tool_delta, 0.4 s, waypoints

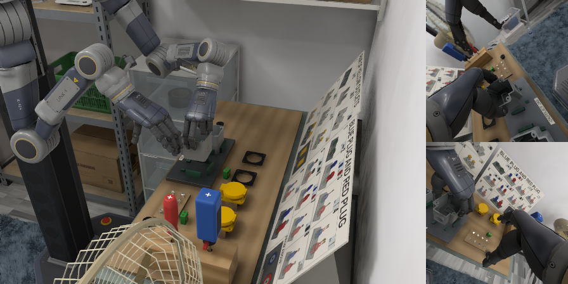R -144 539 809, 4 100 -1, 95 -4 -31, 96, tips 15 -12 123, 21 106 124, 4 106 125, -13 107 122, -28 104 102. L -54 607 935, 0 100 1, 32 -1 95, 61, tips 16 -9 124, 24 -85 126, 7 -85 125, -10 -42 56, -22 -42 51. Base. Camera 743, -1 55 83, 100 1 0

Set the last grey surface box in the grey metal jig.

R500500500500500500500 L501499525500500501485t501478497i499510500m500512498r500500500l500500500 B500500500
